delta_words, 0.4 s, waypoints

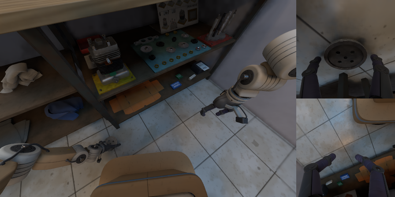R 293 426 186, 0 100 1, -100 0 -3, 50, tips 0 -34 146, 0 33 147. L -293 828 115, 4 94 34, -99 0 13, 126, tips 0 75 146, 0 -74 147. Base. Head -6 57. Camera 853, 0 84 54, 100 0 0

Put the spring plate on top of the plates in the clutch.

R right 0 open 1t500500500i500501500 L right 0 tipaway 0 close 24t500485499i500517500 B500500500 E499500
